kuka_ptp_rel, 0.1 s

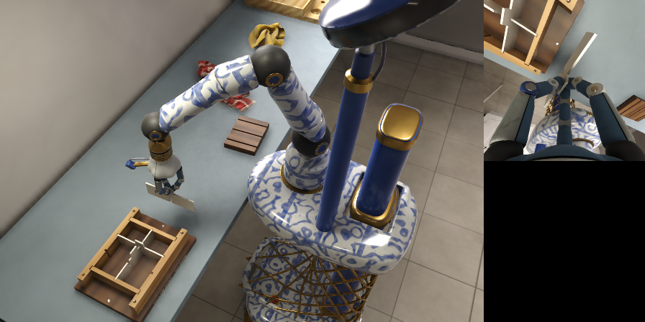R joints -57 20 -21 107 10 55 120, 381 282 176, -2 2 -100, 4 -100 -2, 0, tips 0 -9 146, 5 4 146, -5 4 145. Torso joints 582. Base. Camera -184 900 1232, 30 -58 -76, -89 -46 -1

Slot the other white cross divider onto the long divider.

PTP_REL {A1 -1.08, A2 3.32, A3 0.80, A4 -5.31, A5 0.49, A6 1.96, A7 2.34}
GRIP(33.8)
